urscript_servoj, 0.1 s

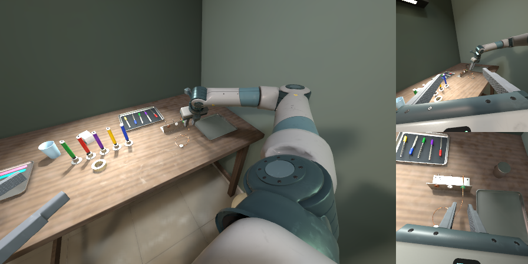R joints 60 82 -67 114 -123 70 -117, 580 -576 862, 46 -23 -86, -44 -90 0, 34. L joints 25 10 -3 142 -106 80 -9, 476 13 1073, 33 -94 -7, -94 -33 0, 128. Torso joints 629. Camera 108 -69 1365, 49 -60 -63, -78 -63 0
servoj([1.0554, 1.4337, -1.1620, 1.9849, -2.1542, 1.2284, -2.0481]) # right
rq_move(186) # right
servoj([0.4450, 0.1785, -0.0550, 2.4801, -1.8511, 1.4014, -0.1550]) # left
rq_move(0) # left
set_torso([0.629])

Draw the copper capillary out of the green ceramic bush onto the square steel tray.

servoj([1.0508, 1.4314, -1.1638, 1.9817, -2.1656, 1.2206, -2.0355]) # right
